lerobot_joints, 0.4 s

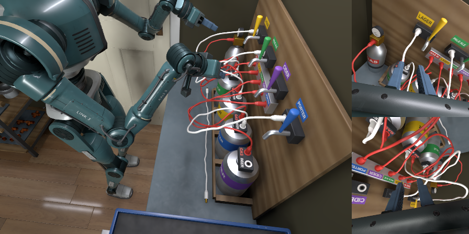R joints 37 4 -20 108 30 -89 -32, 550 -30 408, 59 52 -62, -80 49 -35, 28. L joints 34 30 -23 128 8 -95 -128, 533 233 449, 87 12 -48, 24 -95 20, 28. Torso joints 480. Base. Camera 454 -582 839, -5 63 -78, 99 10 2
{"right_j1.pos": 36.8, "right_j2.pos": 3.9, "right_j3.pos": -20.2, "right_j4.pos": 108.5, "right_j5.pos": 30.5, "right_j6.pos": -88.9, "right_j7.pos": -31.7, "right_grip.pos": 26, "left_j1.pos": 34.4, "left_j2.pos": 30.0, "left_j3.pos": -23.2, "left_j4.pos": 127.9, "left_j5.pos": 8.1, "left_j6.pos": -94.8, "left_j7.pos": -128.3, "left_grip.pos": 26, "t1.pos": 479.5, "forward.pos": 0.0, "left.pos": 0.0, "turn_left.pos": 0.0}

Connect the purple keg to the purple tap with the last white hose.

{"right_j1.pos": 30.8, "right_j2.pos": 14.1, "right_j3.pos": -24.0, "right_j4.pos": 128.8, "right_j5.pos": 29.8, "right_j6.pos": -98.0, "right_j7.pos": -36.6, "right_grip.pos": 26, "left_j1.pos": 21.9, "left_j2.pos": 29.7, "left_j3.pos": -34.8, "left_j4.pos": 137.7, "left_j5.pos": -17.4, "left_j6.pos": -99.6, "left_j7.pos": -115.9, "left_grip.pos": 26, "t1.pos": 479.3, "forward.pos": 0.2, "left.pos": 0.0, "turn_left.pos": 0.0}
